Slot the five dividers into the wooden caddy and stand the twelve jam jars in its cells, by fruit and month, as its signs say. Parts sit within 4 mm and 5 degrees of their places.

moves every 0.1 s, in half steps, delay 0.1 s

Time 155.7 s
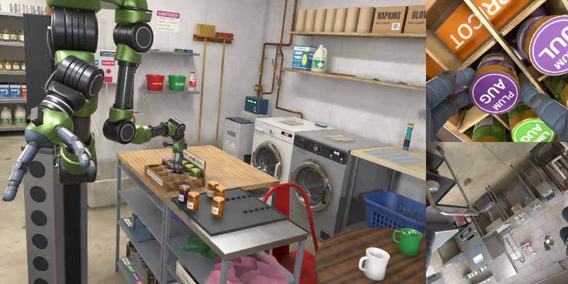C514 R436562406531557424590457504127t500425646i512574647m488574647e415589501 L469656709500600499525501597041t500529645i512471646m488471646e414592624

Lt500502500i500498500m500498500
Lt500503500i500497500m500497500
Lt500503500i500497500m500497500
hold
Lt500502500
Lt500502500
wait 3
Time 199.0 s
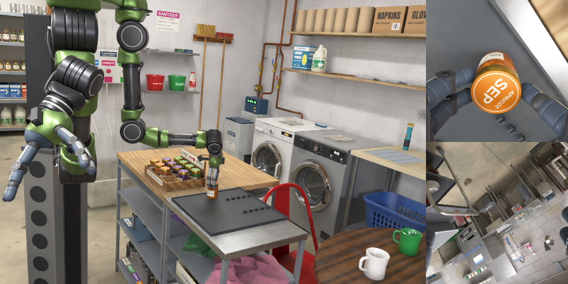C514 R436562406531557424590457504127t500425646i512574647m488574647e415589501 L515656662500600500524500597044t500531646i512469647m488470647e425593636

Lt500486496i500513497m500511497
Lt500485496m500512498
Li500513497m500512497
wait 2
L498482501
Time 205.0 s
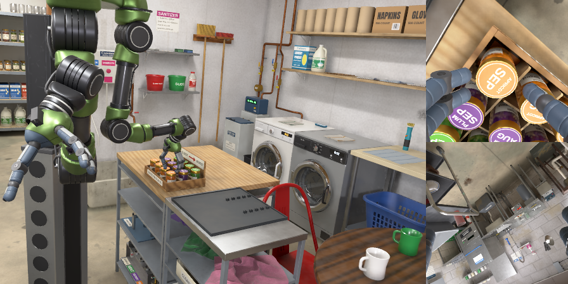C514 R436562406531557424590457504127t500425646i512574647m488574647e415589501 L463648685501600500412501547055t500537645i512465646m488464646e410592626

L530416491500550500500
L551420487500552500500i500495500m500495500
L570434482500552500500
L582446478500550500500
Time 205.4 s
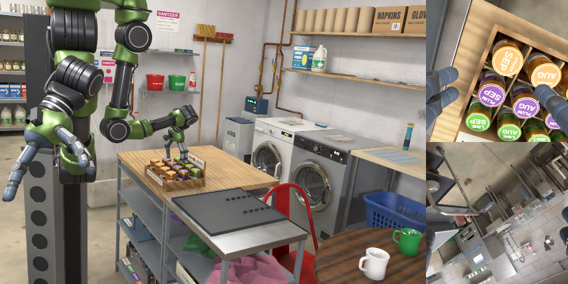C514 R436562406531557424590457504127t500425646i512574647m488574647e415589501 L469635683501600500427501569079t500548645i512453646m488452646e408592626

L579462478500546500500
L570474482500538500500
L545486488499526498500
hold
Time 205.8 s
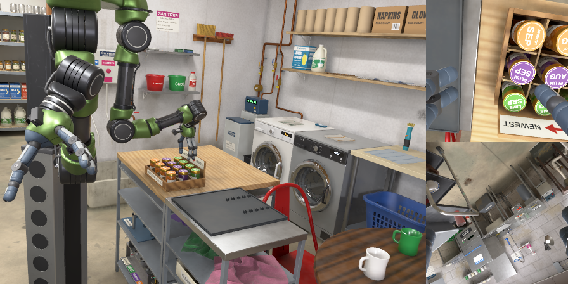C514 R436562406531557424590457504127t500425646i512574647m488574647e415589501 L481628680500600500446500584079t500548645i512452646m488452646e413593631

hold
hold
hold
hold
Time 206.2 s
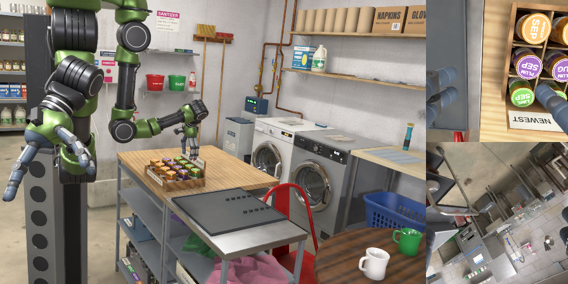C514 R436562406531557424590457504127t500425646i512574647m488574647e415589501 L483628679501600499450501586079t500548645i512452646m488452646e414593632

hold
hold
hold
hold
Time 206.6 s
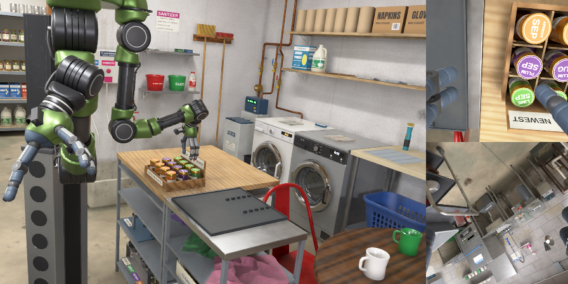C514 R436562406531557424590457504127t500425646i512574647m488574647e415589501 L483628679501600499450501586079t500548645i512452646m488452646e414593632

hold
hold
hold
hold
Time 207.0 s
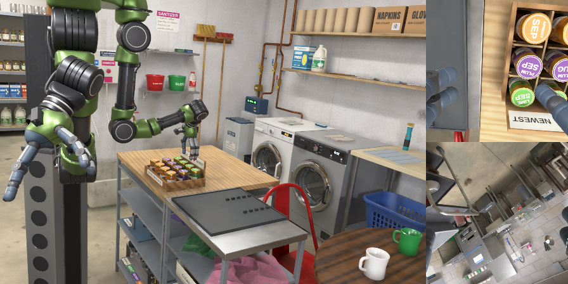C514 R436562406531557424590457504127t500425646i512574647m488574647e415589501 L483628679501600499450501586079t500548645i512452646m488452646e414593632

done
